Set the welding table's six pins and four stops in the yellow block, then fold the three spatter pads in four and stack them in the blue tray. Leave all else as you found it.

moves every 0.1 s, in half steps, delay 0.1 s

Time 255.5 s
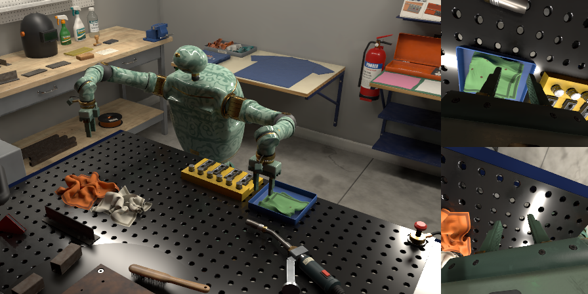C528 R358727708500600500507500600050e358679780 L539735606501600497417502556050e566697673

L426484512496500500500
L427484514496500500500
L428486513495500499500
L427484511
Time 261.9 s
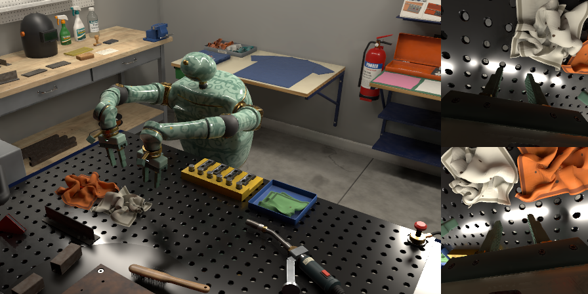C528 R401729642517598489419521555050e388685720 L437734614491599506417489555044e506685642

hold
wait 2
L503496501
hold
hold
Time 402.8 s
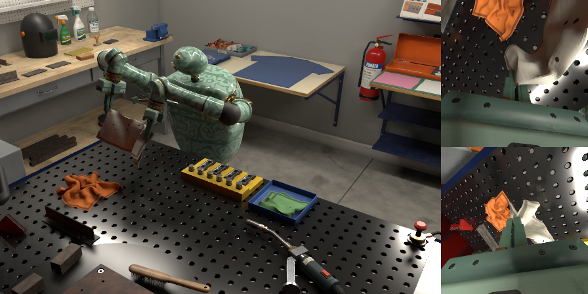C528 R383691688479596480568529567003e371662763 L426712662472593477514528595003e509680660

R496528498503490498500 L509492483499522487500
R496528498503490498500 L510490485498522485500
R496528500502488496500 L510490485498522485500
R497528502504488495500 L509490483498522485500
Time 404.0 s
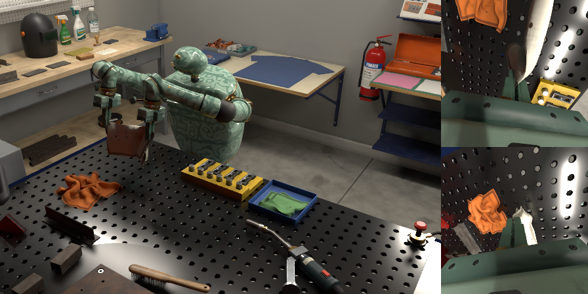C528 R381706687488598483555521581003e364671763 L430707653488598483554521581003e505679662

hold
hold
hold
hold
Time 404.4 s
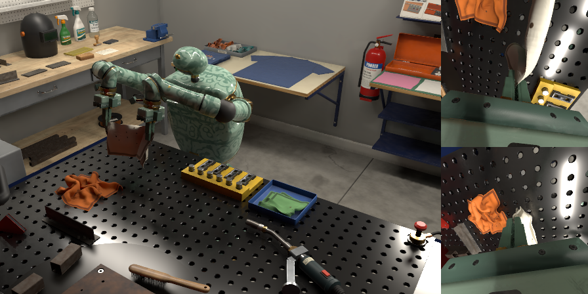C528 R381706687488598483555521581003e364671763 L430707653488598483555521581003e504678662

hold
hold
hold
hold
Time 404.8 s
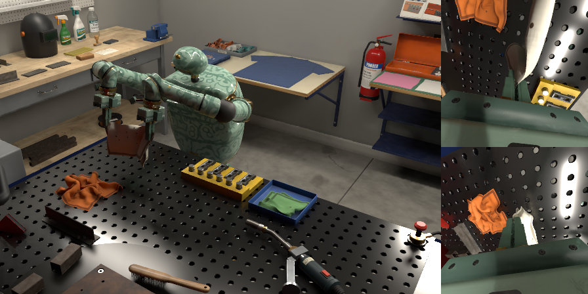C528 R381706687488598483555521581003e364671763 L430707653488598483555521581003e504678662

L503500501499500498500
L504500500496500493500
L503500498494500490500
L503500498491500489500
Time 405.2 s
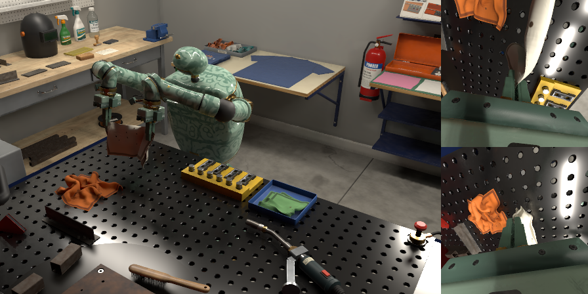C528 R381706687488598483555521581003e364671763 L431708653491598481555521581003e504678663

L507500496489500486500
L507500496488500484500
L507500496487500482500
L507500496489500481500
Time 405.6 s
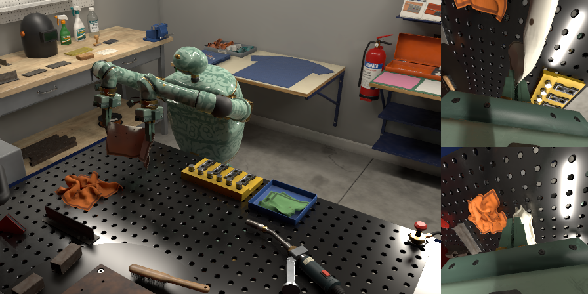C528 R381706687488598483555521581003e364671763 L432708652502596473557521579003e501675665

L507500496489500481500
L507500496488500484500
L505498497489500486500
L505498497490500487500
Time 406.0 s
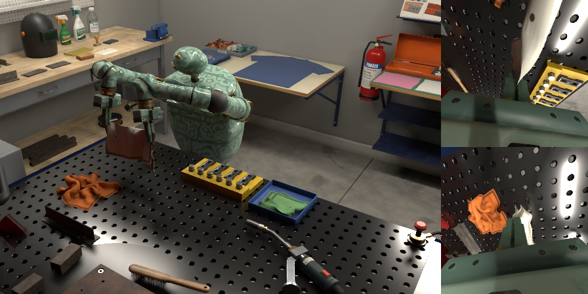C528 R381706687488598483555521581003e364671763 L433708651514593465560520578003e497671668

L503498498491500489500
L503500498495500491500
hold
hold
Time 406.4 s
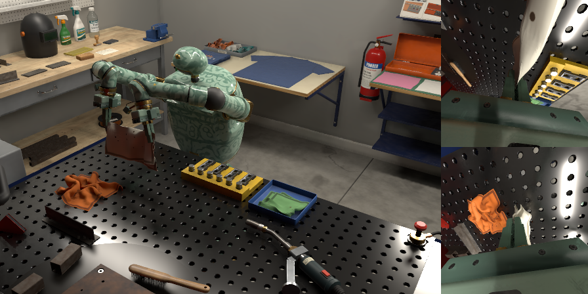C528 R381706687488598483555521581003e364671763 L434708650521590461561519577003e494669671

hold
hold
L501498502
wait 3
R500502500499500503500 L500502500498502501500
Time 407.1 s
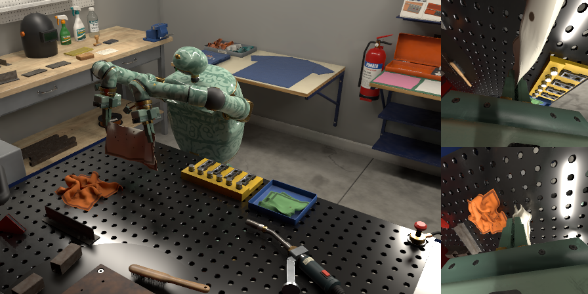C528 R381706687488598483555521581003e364671763 L434708650521590461561519577003e494669671

R497506499 L499506498
R496508498499500505500 L497510495497502502500
R492510495498498508500 L495514491495502503500
R494512494498498508500 L495516491495502503500
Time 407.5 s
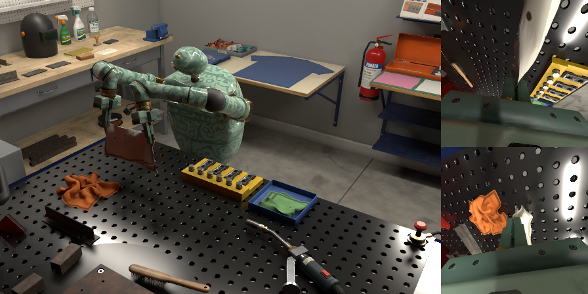C528 R380708686485597482554523581003e364672763 L433710649520589459562521576003e494671670

R494514494499500510500 L494518490495504503500
R492514495497500511500 L492520491493504504500
R492514495497498511500 L494520490493502504500
R492514495497498511500e495514496 L494518490493502504500
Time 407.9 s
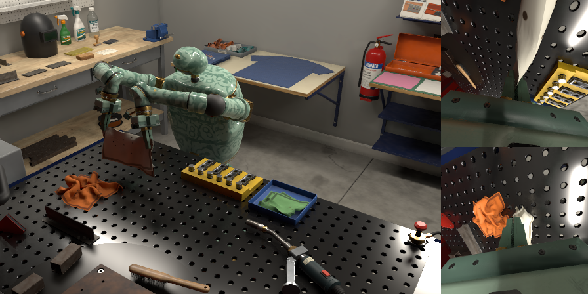C528 R378711685478596480551528581003e364672762 L432714647516588455563526573003e494675668

R492514495499500510500e499510494 L494518490495504503500
R491516493499500510500 L494518490495504503500
R491512493497500511500 L494518490493504504500
R493512497496500509500 L493516492
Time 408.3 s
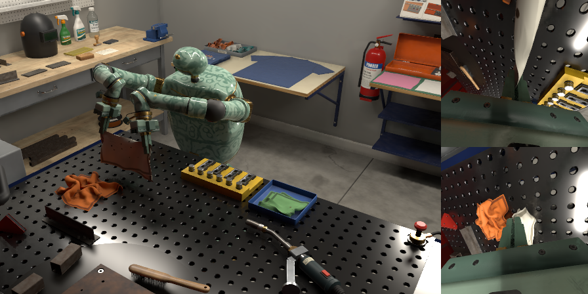C528 R376714683471594479549533581003e364674761 L430719644513586451564530571003e494679666

R495512496498498508500 L493514492496502505500
R495510496499500505500 L496510493496502505500
R497506499500500504500 L500508496497502502500
R498502501499500503500 L499504498
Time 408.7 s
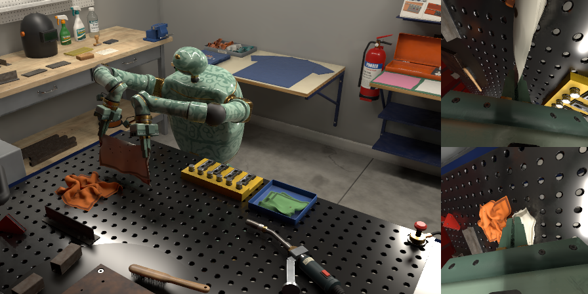C528 R375717682466592478547536581003e364675760 L429722643510585448564534569003e494683664

hold
hold
hold
hold
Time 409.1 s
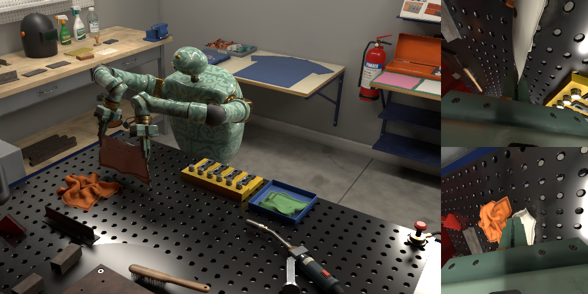C528 R375717682466591478546537580003e364675760 L428722642510585448565534568003e494683664

hold
hold
hold
hold
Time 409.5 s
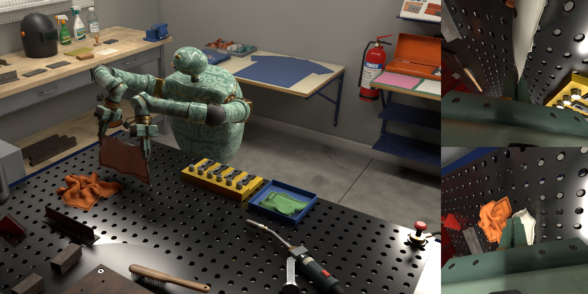C528 R375717682466591478546537581003e364675760 L428722642510585448565534568003e494683664

R505500504 L505502504
R508504509 L507504508
R510508513498500501500 L508508514498500501500
R512512516497500502500 L510510517497502502500
R515516521 L512514521
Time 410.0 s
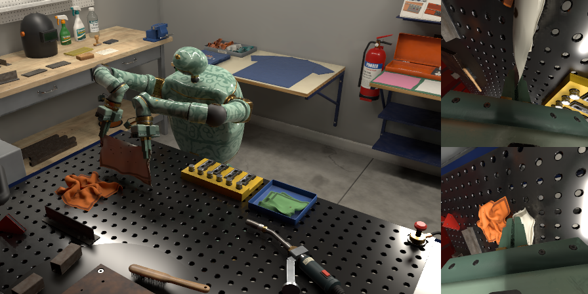C528 R376718684465591477546538580003e363676761 L430723644510585448564535568003e495683664

R516516523498498501500 L512514521498502501500
R516516523498498501500 L512514521498500501500
R516516523498500501500 L513514522498500501500
R516516523 L516516523
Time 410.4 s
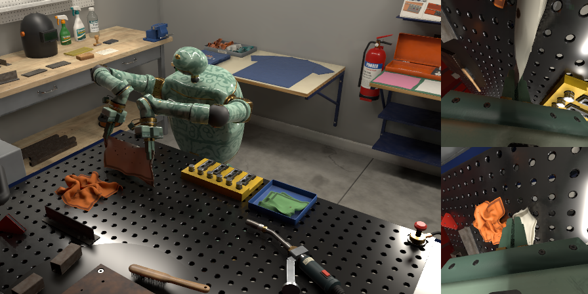C528 R379722688465590475545540580003e361677764 L432727648508584446565537567003e498683663

R517516525 L516514523
R517516525 L516514523
R516516523 L516514523
R516518523 L515516521
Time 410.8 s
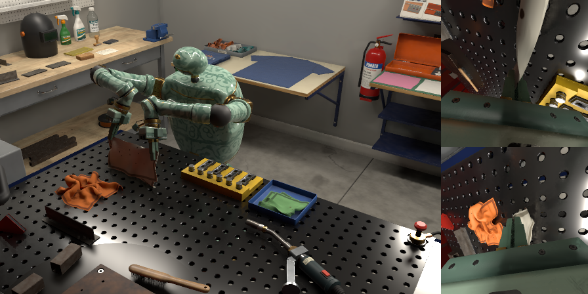C528 R382726693464590475545540580003e359678765 L435730653508583445565537566003e500683662

R516518523 L513516522
R516518523 L513516522
R516518523 L515516521
R516520523 L515518521
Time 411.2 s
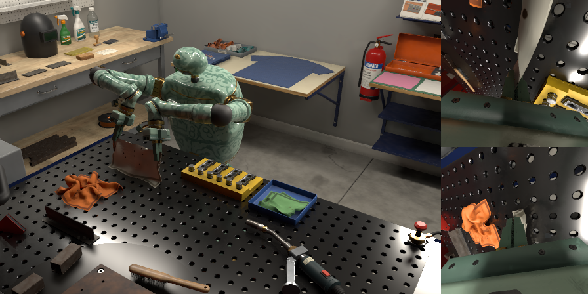C528 R386730698464590475545540580003e358680766 L438734657508583445565537566003e501682662

R515520521 L512518521
R515520521 L512518521
R515520521 L515518521
R515520521 L515516521
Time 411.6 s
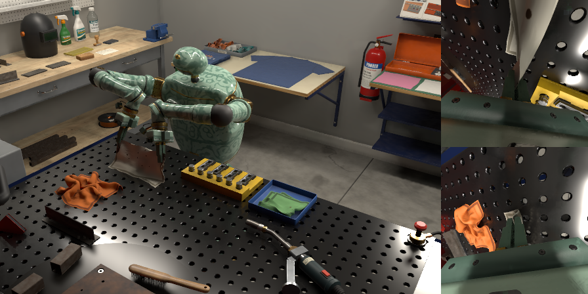C528 R389734702464590475545540580003e357682767 L441738661508583445565537566003e501682662

R515520521 L514516520
R515522521 L512518521
R515522521 L512518521
R515520521 L514518520
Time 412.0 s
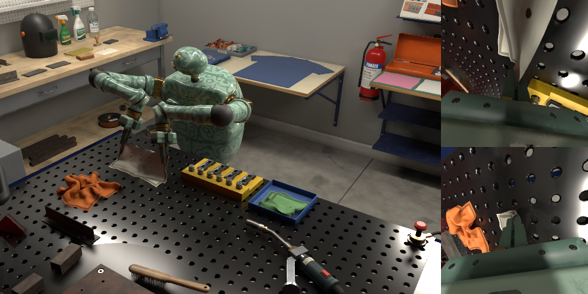C528 R392739707464590475545540580003e356684767 L444742666508583445565537566003e501683662

R515520521 L515518521
R515520521 L515518521
R513520522 L512518521
R513522522 L512518521
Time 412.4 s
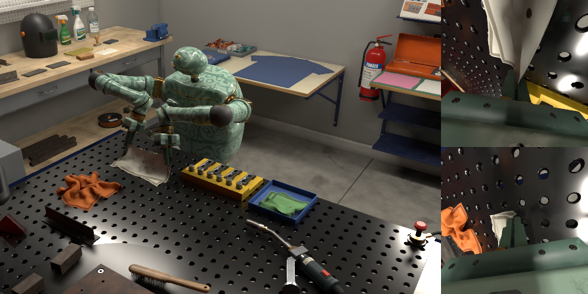C528 R395744711464590475545540580003e356686766 L447746670508583445565537566003e501683662

R515522521 L514518520
R515520521 L515518521
R515520521 L513516522
R514518520 L512514521
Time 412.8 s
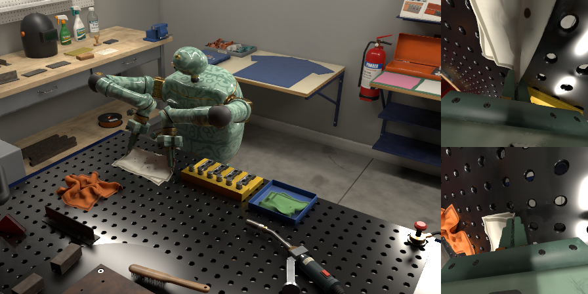C528 R398749715464590475545540580003e356688765 L449750674508584446565537566003e500683662

R513516518 L512514516
R509512515 L510512513e496510498
R507508512 L506508510
R504504507 L502502508
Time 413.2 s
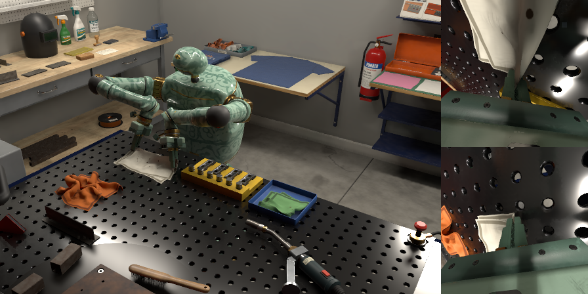C528 R400752719464590475545540580003e356690764 L452753678508584446565537566003e498684662

hold
hold
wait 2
L500500500497502502500
R500500500498498501500 L500500500492504507500
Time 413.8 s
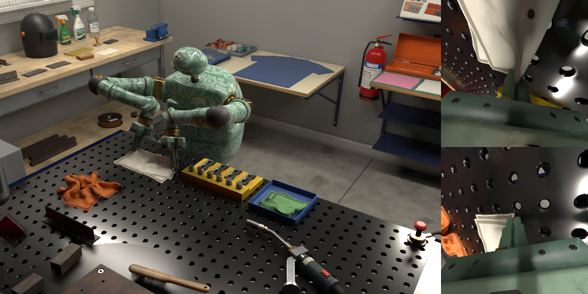C528 R401753720464590475545540580003e356690764 L452754679508584446565537566003e498684662

R501500502495498503500 L503500501490506511500
R501498502495498503500 L503500501487508513500
R503498501495500503500 L501500502487508513500
R501500502495500503500 L501500502487508513500
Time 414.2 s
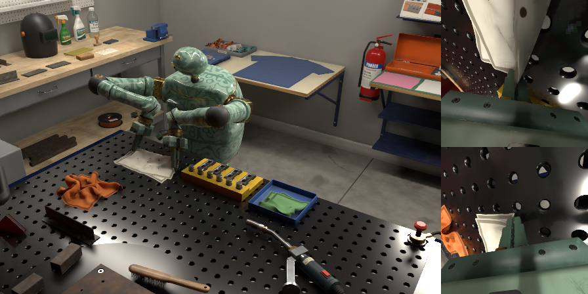C528 R401753720463589473544543579003e356690764 L452754679500580439565546561003e498684662

R500500500495498503500 L501498502487506510500
L501498502491504508500
hold
L500500500498502501500
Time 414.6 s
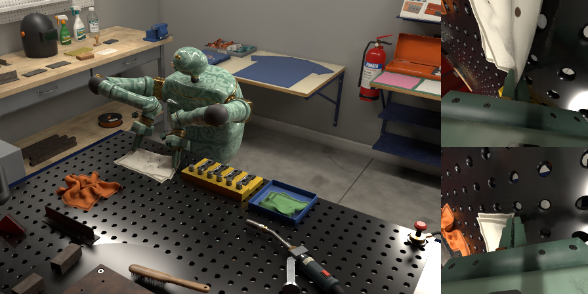C528 R401753720461587470542546578003e356689763 L452754679491574433563556553003e496683663

R501498502
L501498502
hold
hold
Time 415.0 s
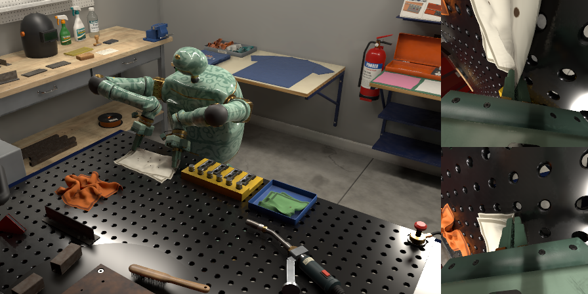C528 R401753720461587470542546578003e356689763 L452754679490573433563557552003e496683663

R500500500500500500515 L500500500500500500515
hold
hold
R504498502 L503496505
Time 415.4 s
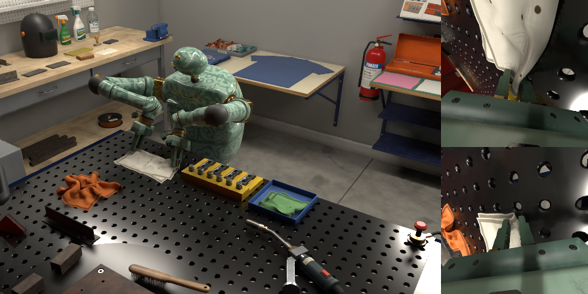C528 R401753720461587470542546578018e356689763 L452754679490573433563557553018e496683663

R507496508 L505490513
R509490511 L510482524
R509486515502502499500 L512474532502498499522e486468520
R509480515505502497500e503494501 L509466534503496498500e491464520
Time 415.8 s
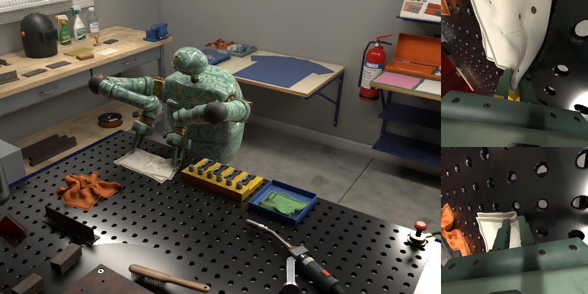C528 R402752721461587470542546578018e357689763 L453752681490573433563557552018e495680665

R509476515508502493512e496498509 L506460534506496499500
R504476511509502492500 L502466527511490503500
R500478507508500490500 L496474516517484506500
R495482503510498489500 L492486507521480508500
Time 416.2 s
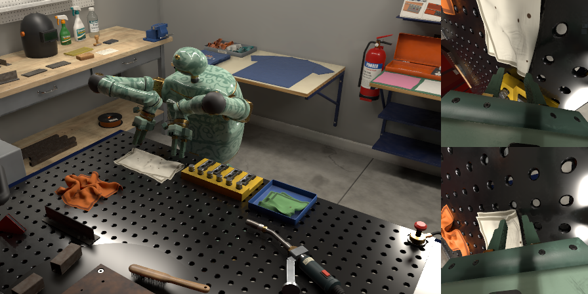C528 R403748724465590475545540580030e356687765 L454744688492576436561554558040e495672669

R490484499511498487500 L489488502522478510500
R488484496511498487500 L489486502523478512500
R487484498511498487500 L488486503523478512500
R486484497511498487500 L487486501522478510500
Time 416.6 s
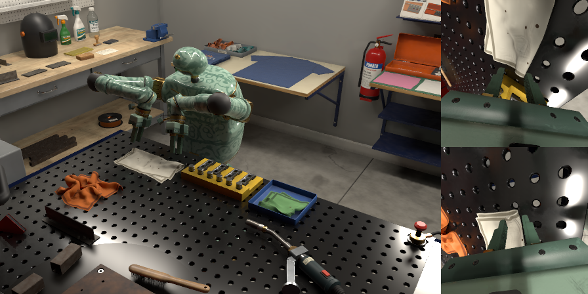C528 R402744724474595481547530583030e353688770 L452741689496585448547547574040e500673666

R486484497509500488500 L486486499522478510500
R488484496509500488500 L486486499523478512500
R488482496511498487500 L487486501523478512500
R486484497511498487500 L487486501522478510500
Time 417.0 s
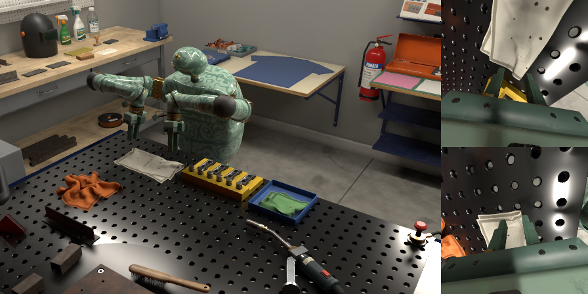C528 R399741723483598488549519585030e351689775 L449738689496593463530536588040e505675664

R487484498509498488500 L484484500522478510500
R487484498509498488500 L484484500522478510500e516518488
R487484498511498487514 L485484502523478512500
R485486498507498489500 L485486502522480510500
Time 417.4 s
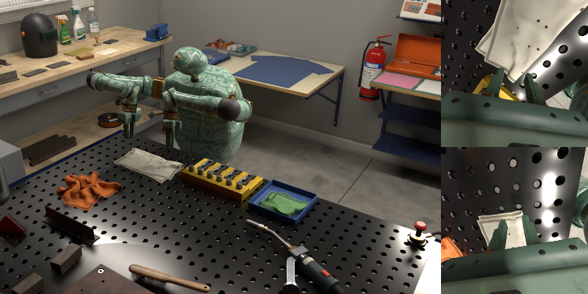C528 R396737722494600495549507587030e350689778 L446735689494597478512522597040e509677662

R479488496505496492500 L484488500522478510524
R475488497502494496500 L482490501521478511500
R472490496502492499500 L482490501520476509500
R470492497500490500500 L481494500515474505500
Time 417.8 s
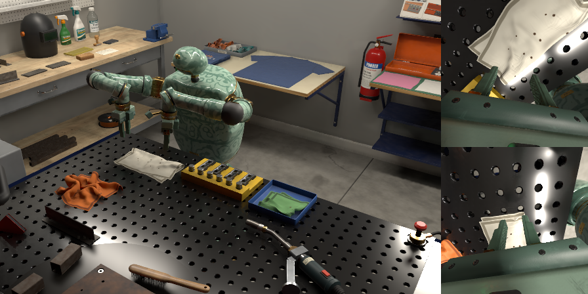C528 R392735721500600500546500589030e350688781 L442733689489599493495506600064e512680660

R468494498500490500500 L480498498507470500500
R468494498500492500500 L477502497502468496500
R470492497501492502500 L476504498501468495500
R470492497499492503500 L476508498504468495500
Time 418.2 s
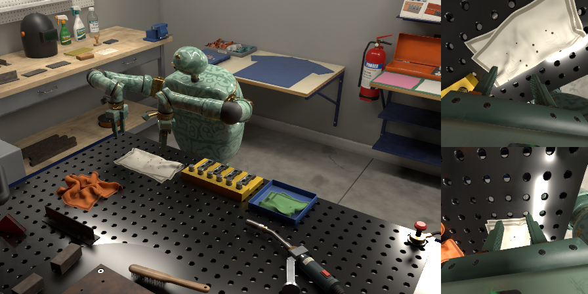C528 R385733721501600500540500592044e349688784 L438732688489599498473499596064e510679661

R470494497498492501500 L477508497504468495500
R470494497500490500500 L476508498502468496500
R470492497500490500500 L476508498501468495500
R470492497500492500500 L476508498502468496500
